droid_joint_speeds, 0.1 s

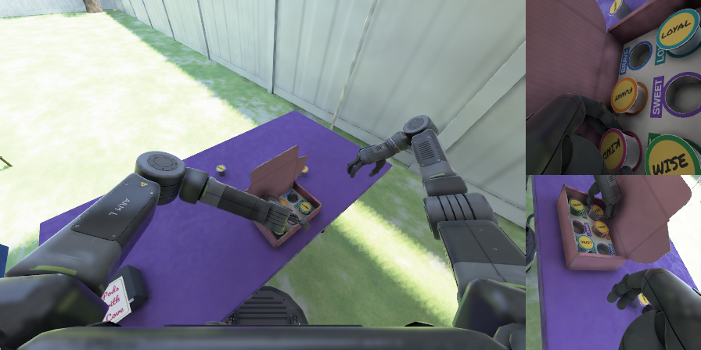R joints 57 36 -22 41 75 -102 -96, 530 -391 933, 0 0 -100, 3 100 0, 60, tips 15 9 124, 24 84 126, 6 84 125, -10 40 66, -21 39 60. L joints 75 5 -118 95 32 -79 95, 417 -22 818, 5 25 -97, -98 20 0, 38, tips 15 -20 124, 24 -73 125, 6 -74 125, -10 -42 56, -22 -42 51. Torso joints 363. Base. Head 0 49. Camera 73 -3 1452, 66 0 -76, 0 -100 0

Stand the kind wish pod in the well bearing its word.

[0.00, 0.00, 0.00, 0.01, 0.00, 0.00, 0.01, 0.37, 0.000, 0.000, 0.000, 0.000, 0.000, 0.000, 0.000, 0.000, 0.000, 0.000, 0.000, 0.000, 0.000, 0.000, 0.000, 0.00, 0.01, 0.00, 0.02, -0.01, -0.01, 0.01, 0.76, 0.000, 0.000, 0.000, 0.000, 0.000, 0.000, 0.000, 0.000, 0.000, 0.000, 0.000, 0.000, 0.000, 0.000, 0.000, -0.001, 0.000, 0.000, 0.00, 0.00, 0.00]
